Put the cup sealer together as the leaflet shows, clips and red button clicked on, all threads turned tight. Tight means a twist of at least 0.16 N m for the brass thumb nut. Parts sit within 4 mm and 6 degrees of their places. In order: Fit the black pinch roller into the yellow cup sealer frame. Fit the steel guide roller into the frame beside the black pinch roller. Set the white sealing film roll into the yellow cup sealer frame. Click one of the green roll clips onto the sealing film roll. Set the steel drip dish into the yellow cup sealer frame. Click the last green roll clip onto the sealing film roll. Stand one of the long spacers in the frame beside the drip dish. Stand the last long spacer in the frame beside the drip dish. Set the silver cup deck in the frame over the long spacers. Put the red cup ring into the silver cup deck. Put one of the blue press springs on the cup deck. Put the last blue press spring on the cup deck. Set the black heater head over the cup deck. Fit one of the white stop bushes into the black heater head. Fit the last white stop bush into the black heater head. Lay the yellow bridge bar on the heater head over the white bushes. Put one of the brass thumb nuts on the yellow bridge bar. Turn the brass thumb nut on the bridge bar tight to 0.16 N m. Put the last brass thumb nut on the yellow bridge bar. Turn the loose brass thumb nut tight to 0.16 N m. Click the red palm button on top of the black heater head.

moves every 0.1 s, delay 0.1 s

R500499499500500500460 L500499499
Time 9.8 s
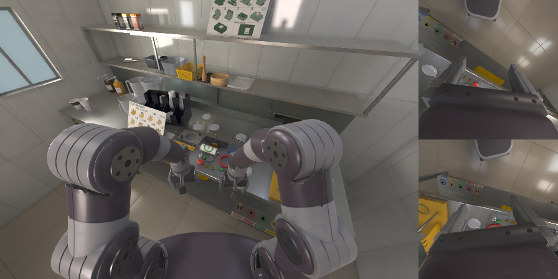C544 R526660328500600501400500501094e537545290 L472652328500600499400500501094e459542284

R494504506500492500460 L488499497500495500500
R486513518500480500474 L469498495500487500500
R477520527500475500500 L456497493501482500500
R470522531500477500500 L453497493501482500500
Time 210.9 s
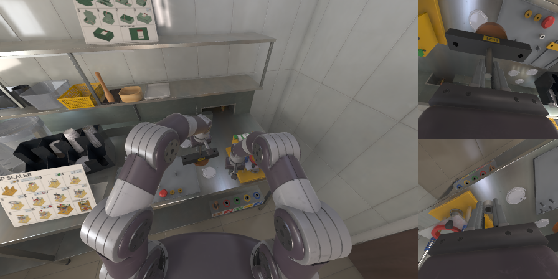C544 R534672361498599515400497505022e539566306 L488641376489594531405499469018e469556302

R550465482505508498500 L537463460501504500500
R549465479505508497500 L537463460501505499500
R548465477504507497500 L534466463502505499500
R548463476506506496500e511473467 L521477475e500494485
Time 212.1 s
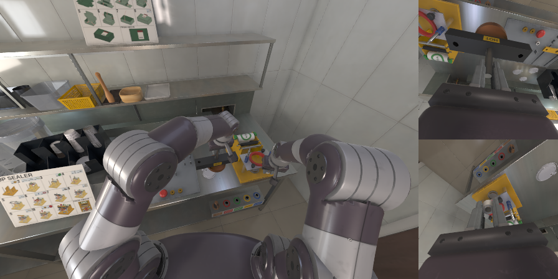C544 R571648347509595529402503521022e551547279 L507624357492594534403500477018e471548285

L498496496
R498499498
L499497498
hold
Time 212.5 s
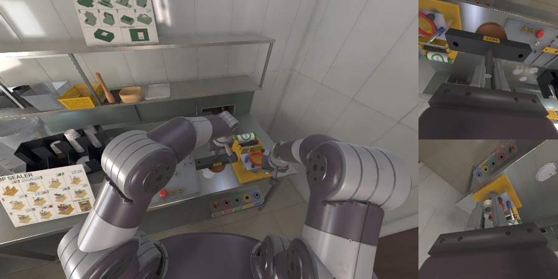C544 R570647347509595529402503521022e551547279 L507624356492594534403500477018e471548285

hold
B501499500
B504493500
B509483500
B514473500
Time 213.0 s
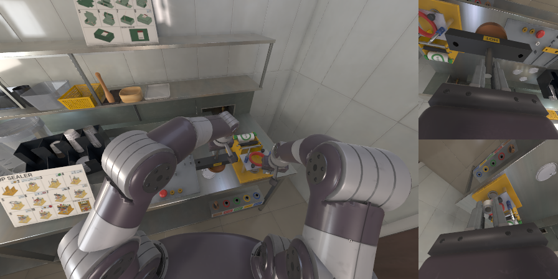C544 R571647347509595529402503521022e552547279 L508623357492594534403500477018e472548285

B519464500
R505501502500500501500 B523456500
B526450499
B529446499
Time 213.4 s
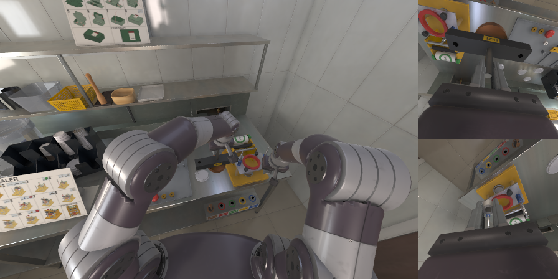C544 R571647347509595529402503521022e552547279 L508624357492594534403500477018e472548285

B531443500
B532441500
B531442500
B530443500
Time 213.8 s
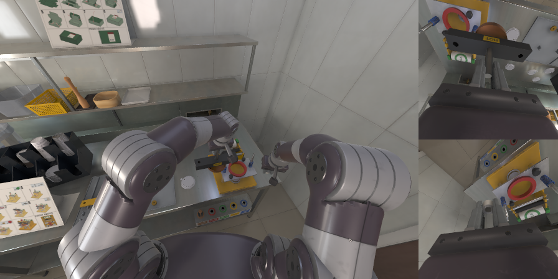C544 R570647347509595529402503521022e551547279 L507624356492594534403500477018e471548285

B528447500
B525453499
R497498497 B521460499
B517468500
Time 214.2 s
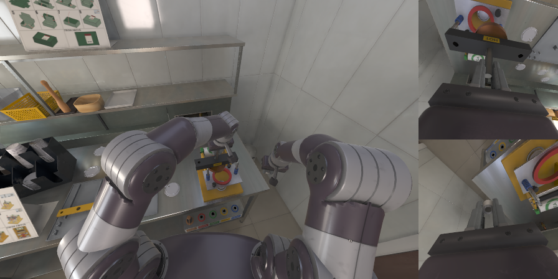C544 R570648346508595529402502521022e550547278 L507624356492594534403500477018e469548284

B512477500
B507486500
hold
hold
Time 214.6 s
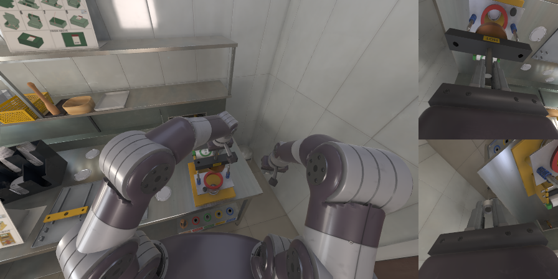C544 R569648346509595529402502521022e550547278 L506624356492594534403500477018e470547284

hold
hold
hold
hold
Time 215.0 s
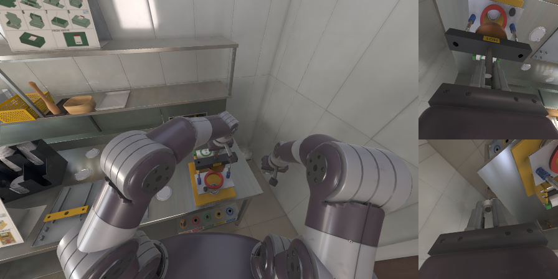C544 R571647347509595529402503521022e552547279 L507623356492594534403500477018e472548285

hold
hold
hold
hold
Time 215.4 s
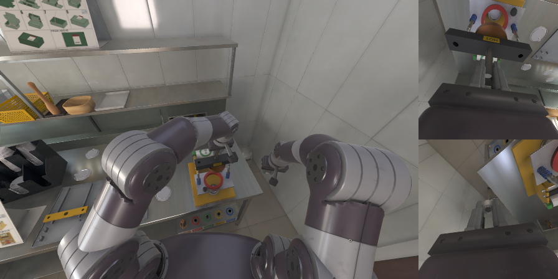C544 R570648347509595529402502521022e551547279 L507624356492594534403500477018e471548284

Re499505497 L497505500
L495513501
L495512501
L497504500
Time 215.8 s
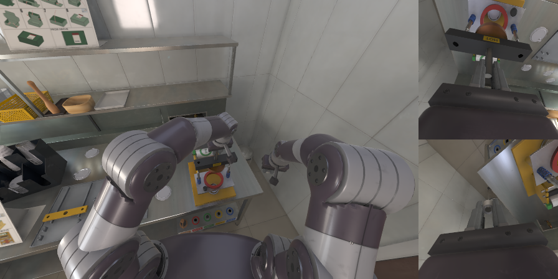C544 R570646347509595529402503521022e551547278 L506625357492594534403500477018e471548285

L498501498
hold
hold
L499496498
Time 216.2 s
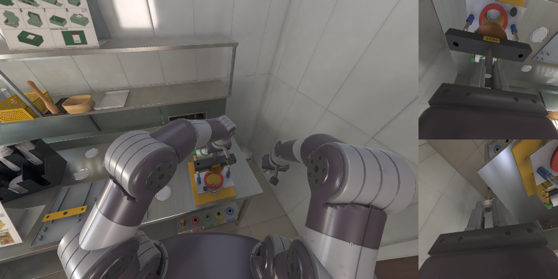C544 R570646347509595529402503521022e551547278 L506628357492594534403500477018e471549286

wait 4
L499497499
hold
L498497499
hold
